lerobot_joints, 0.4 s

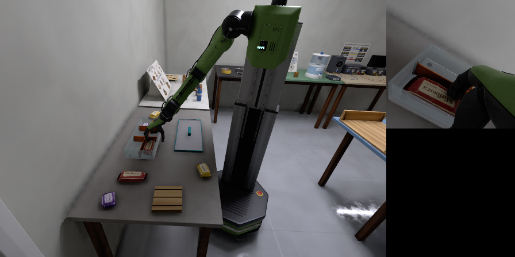R joints -17 35 87 -56 84, 342 -464 806, 7 8 -99, 38 -92 -5, 65, tips 15 6 124, 24 86 126, 6 87 125, -10 40 66. Torso joints 854. Base. Camera 1055 78 1433, -78 -34 -53, -43 90 5
{"j1.pos": -16.8, "j2.pos": 34.7, "j3.pos": 86.7, "j4.pos": -55.9, "j5.pos": 84.0, "grip.pos": 68, "thumb_x.pos": 14.8, "thumb_y.pos": 6.3, "thumb_z.pos": 124.2, "index_x.pos": 23.8, "index_y.pos": 86.4, "index_z.pos": 125.7, "middle_x.pos": 6.2, "middle_y.pos": 87.0, "middle_z.pos": 125.3, "ring_x.pos": -10.0, "ring_y.pos": 40.0, "ring_z.pos": 65.8, "t1.pos": 854.1, "forward.pos": 0.0, "left.pos": 0.0, "turn_left.pos": 0.0}

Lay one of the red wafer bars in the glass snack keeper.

{"j1.pos": -16.7, "j2.pos": 33.9, "j3.pos": 86.9, "j4.pos": -55.7, "j5.pos": 83.9, "grip.pos": 68, "thumb_x.pos": 14.8, "thumb_y.pos": 5.7, "thumb_z.pos": 124.0, "index_x.pos": 23.8, "index_y.pos": 86.5, "index_z.pos": 125.7, "middle_x.pos": 6.3, "middle_y.pos": 86.3, "middle_z.pos": 125.4, "ring_x.pos": -10.0, "ring_y.pos": 40.7, "ring_z.pos": 65.5, "t1.pos": 853.9, "forward.pos": 0.0, "left.pos": 0.0, "turn_left.pos": 0.0}
